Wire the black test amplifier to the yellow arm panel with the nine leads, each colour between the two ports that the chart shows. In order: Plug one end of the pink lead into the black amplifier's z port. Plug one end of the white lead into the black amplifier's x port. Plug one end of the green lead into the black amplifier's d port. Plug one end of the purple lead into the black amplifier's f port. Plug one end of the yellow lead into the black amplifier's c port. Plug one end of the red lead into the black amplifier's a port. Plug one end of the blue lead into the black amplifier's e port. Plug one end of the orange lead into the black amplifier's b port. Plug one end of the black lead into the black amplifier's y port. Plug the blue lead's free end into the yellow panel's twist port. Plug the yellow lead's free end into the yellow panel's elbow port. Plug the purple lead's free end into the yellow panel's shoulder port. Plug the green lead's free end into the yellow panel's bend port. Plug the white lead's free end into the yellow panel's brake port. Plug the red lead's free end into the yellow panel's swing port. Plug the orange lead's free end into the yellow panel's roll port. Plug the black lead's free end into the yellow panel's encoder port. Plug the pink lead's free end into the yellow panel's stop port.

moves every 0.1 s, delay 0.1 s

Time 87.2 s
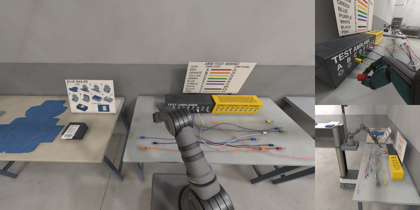C545 R523675393500577564600499501001t509530604i516550606m506538552e517587308

R498515522i502478489
R500509516t509523490i503478490
Rt506520492i503482492
Rt503514495i502488496
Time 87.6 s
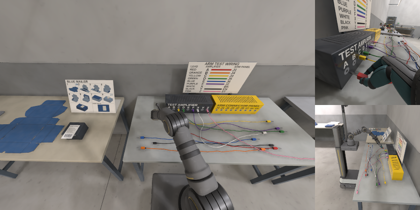C545 R522679398503577564600500496002t515529605i513549605m506538552e517595311

Rt501511497i501491497
hold
hold
Ri502489496
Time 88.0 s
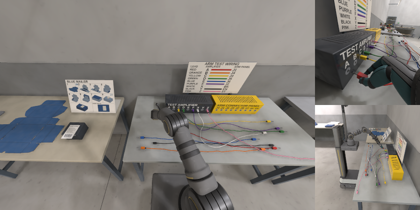C545 R522679399502577564600500496003t515529605i513551606m506538552e517595311

R501499500
hold
hold
Rt500511496
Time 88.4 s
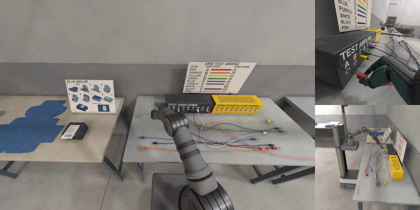C545 R522679399502577564600500496003t515529605i513550605m506538552e517595311

hold
R501499499
hold
hold
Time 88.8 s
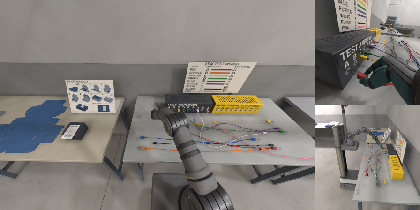C545 R522679398502577564600500496003t515529605i513550605m506538552e517595311

hold
hold
Rt499511496
hold
hold
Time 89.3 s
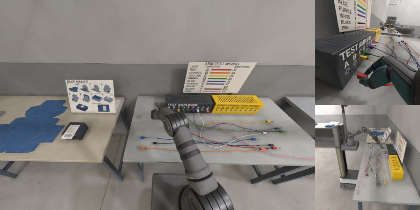C545 R522679398502577564600500496003t515529605i513550605m506538552e517594311

hold
hold
R501499500498499500500
R502499501497498500500
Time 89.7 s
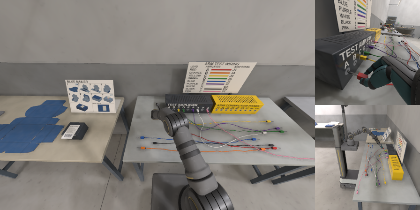C545 R522679398502577564600500496003t513529604i513550605m506538552e517594311

R502499501495496500500
R502499502495496500500
R501499503
R501499505497498501500
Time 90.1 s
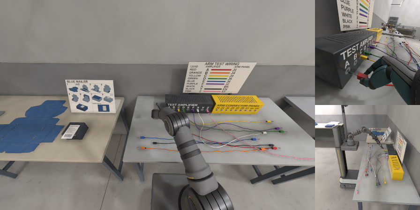C545 R523679399501580561600499500003t513529604i513550605m506538552e518594312

R501499507
R501500507
R501500506
hold
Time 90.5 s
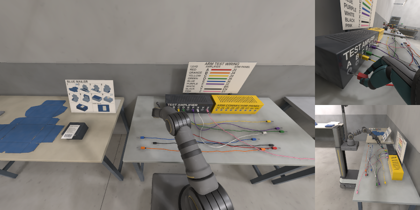C545 R523679400499581559600500501003t512529604i513551605m506538552e519595312

Rt503513496i502486495
R501500502t504514495i503484494
Rt505516494i503483493
Rt505517493i503482492
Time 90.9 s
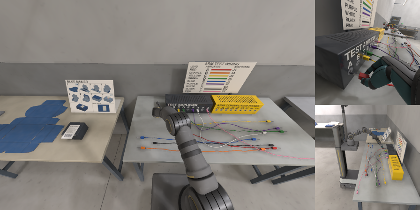C545 R523679401499581559600500501000t511531604i514549605m506538552e519595313

Rt506519493i504480491
Rt506520492i503479490
Rt505515495i499483493
Rt506511497i501489496
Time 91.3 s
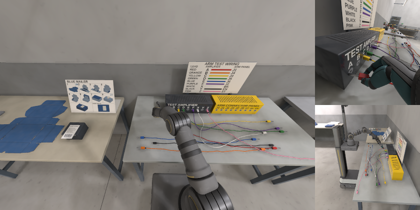C545 R523679401499581559600500501000t510531604i513548605m506538552e519595313

Rt507510497i502490497
R501500496t507510497i501491497
R501500490t507513496i502489496
R501500489t506515495i502486494
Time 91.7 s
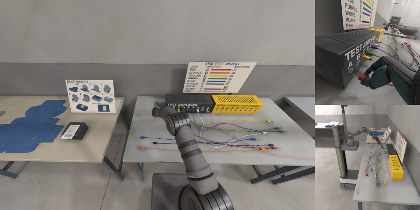C545 R523679401499581559600500501002t512529604i513550606m506538552e519595312

Rt504511496i502490496
Rt502510496
Rt501510497
hold
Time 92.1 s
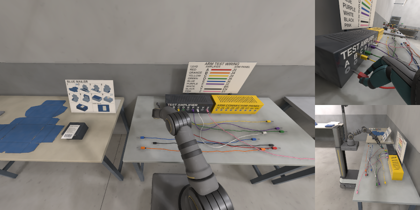C545 R523679398499581559600500501003t515529604i513550605m506538552e519593312

hold
hold
hold
hold
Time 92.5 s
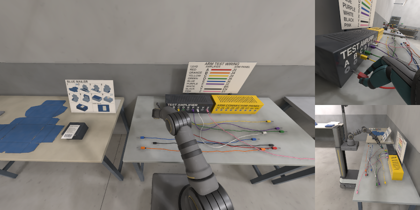C545 R523679398499581559600500501003t515529605i514550605m506538552e519593312

R500499500
Rt500511496
hold
hold
R501499501499499500500
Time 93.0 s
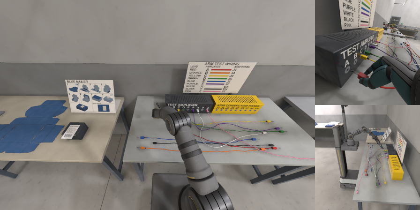C545 R522679398499581559600500501003t514529604i514550605m506538552e519593311

R502499502497497500500
R503499503496495500500
R503499504495495500500
R503499505496495500500
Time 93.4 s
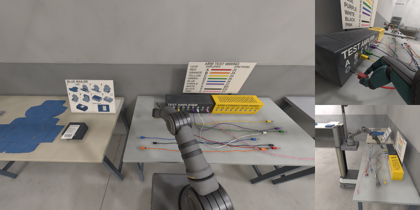C545 R523679398498582557600500503003t514529604i514550605m506538552e519593312

R502499506
R501500507498498500500
R501500508
R501500506
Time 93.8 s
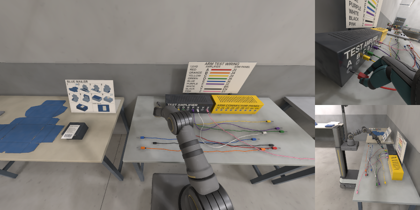C545 R523679400496584554600500507003t514529604i514550605m506538552e521594313

hold
hold
hold
Rt499511497i501489496
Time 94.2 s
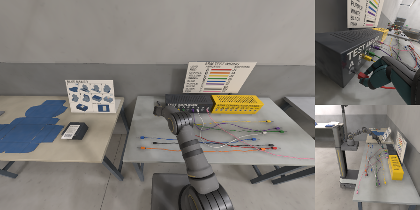C545 R523679401496584554600500507003t514529604i514550605m506538552e521595313

hold
R500499501i502488496
R500499505500501500500t500512496i502487496
R499499510499503500500t501513496
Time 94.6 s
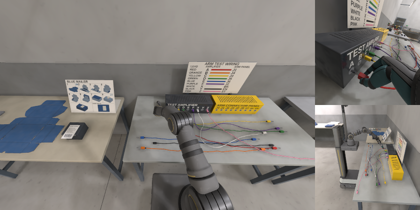C545 R523679402496584554600500507003t513529605i513550605m506538552e521595313

R498499513499505500500
R497500514499505500500t501514495i503485494
R497500514t501516494i503482493
R498500515t502519493i504480491
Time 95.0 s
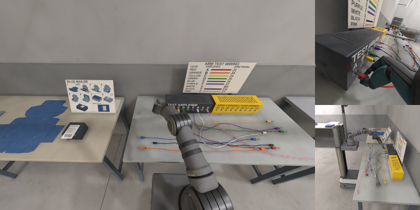C545 R522679405499585553600500502003t513529604i513550605m506538552e521601315

R499499516501501501500t503521492i505478490
R499500517t504523490i505475488
R499500515t506525489i505473486
Ri506473486
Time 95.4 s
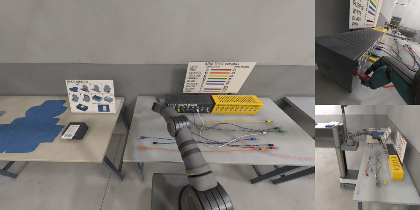C544 R530677413498585553600501502002t510530604i513551605m506538552e529603320

hold
R499500505t507524489
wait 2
R500500502500498500500t506519492i504479491
R501499499500497500500t502506498i501493498
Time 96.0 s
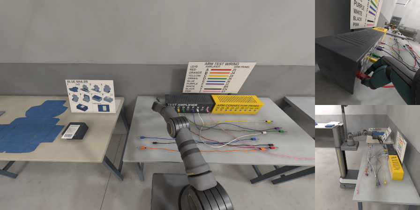C544 R530677414498585553600501502002t510531604i513551605m506538552e529604320

R501494494t500499500i500501500
R500487487500496500500t500499500
R496480477501493500500t500498500i500501500e497453485
R491476467502489500500t500498500i500501500
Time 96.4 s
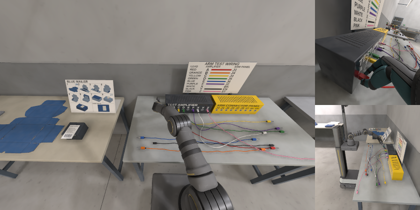C545 R522676406497585553600501505005t510529604i513553606m506538552e522599314

R485481463503483500500t500494500i500505499m500500501
R482489463503479500500t501493500m500497503
R479496464503475501500t502494500m500497505
R477500465502474501500m499499507
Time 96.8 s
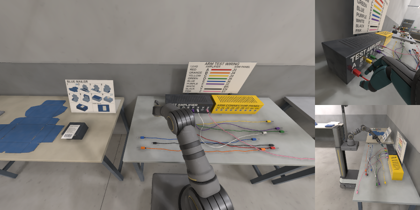C545 R517672396487582555597500524012t511522604i513558605m506536555e519583307

R477501466502473502500m499501506
R476501466502473502500m500501505
R476502467502473502500m500500502
R477502467503473502500t501500500m500500501
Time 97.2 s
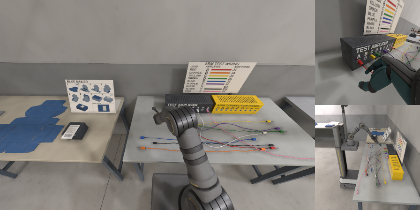C545 R509672386471581551587500550014t512521604i513559605m505536562e518575300

R477504467502473502500
R476504467502472503500
R475505468502472503500
R475506468502472504500
